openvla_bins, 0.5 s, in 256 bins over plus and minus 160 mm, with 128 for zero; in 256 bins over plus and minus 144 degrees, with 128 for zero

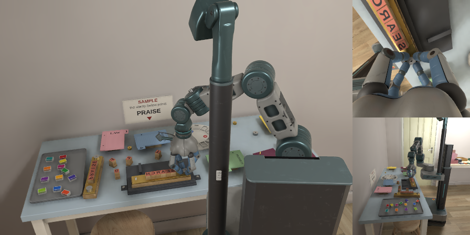R 34 199 1341, 4 86 52, 86 -29 41, 19, tips 0 -19 156, 19 0 156, 0 19 156, -19 0 157. Base. Camera 920, -4 -86 -52

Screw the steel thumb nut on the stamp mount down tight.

128 123 125 127 109 117 37 128 123 130 136 128 131 128 135 131 120 128 131 128 128 128
